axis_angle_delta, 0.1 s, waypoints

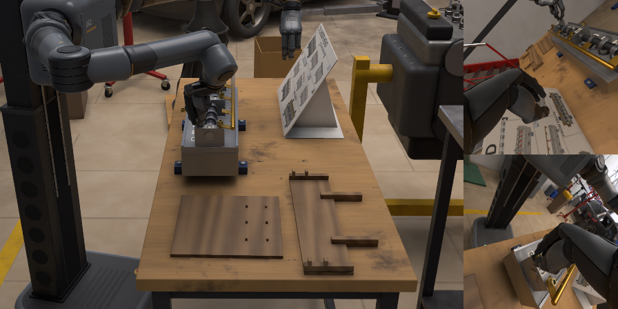R 466 -154 187, 3 9 -100, -72 69 5, 4, tips 16 37 123, 24 57 124, 6 58 124, -14 43 56. L 620 340 234, 1 0 -100, -27 96 0, 20, tips 17 -29 123, 25 -65 125, 6 -65 124, -13 -40 67. Base. Camera 927 -1640 865, -22 87 -45, 97 24 0

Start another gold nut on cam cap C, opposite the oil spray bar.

right position: -0.2 0.0 -0.3; rotation: 0.00 0.00 -1.00 26.0; gripper: 0.0; thumb: 0.3 1.6 -0.6; index: -0.1 -0.6 -0.3; middle: 0.0 -0.9 -0.4; ring: 0.0 0.0 0.0
left position: 0.0 0.1 0.1; gripper: 2.0; thumb: 0.0 0.0 0.0; index: 0.0 0.1 -0.1; middle: 0.0 0.1 0.0; ring: 0.0 0.0 -0.1
base: 0.0 0.0 0.0
